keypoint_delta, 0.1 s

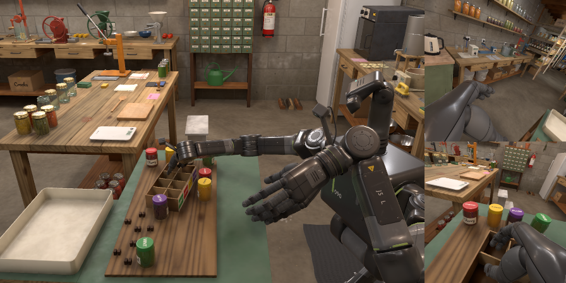R -183 786 1358, -45 88 16, 18 -8 98, 33, tips 15 23 125, 24 71 125, 6 71 125, -10 39 64, -22 39 58. L 99 426 638, -73 59 34, 46 5 89, 96, tips 15 12 123, 21 -106 124, 4 -106 125, -13 -107 122, -28 -104 102. Base. Camera 871, 0 43 90, 100 0 0

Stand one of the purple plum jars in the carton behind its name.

R508469489495498451486496513t500482500i500517500m500517500r500500501l500500501 L501500500499500500499500500 B500500500
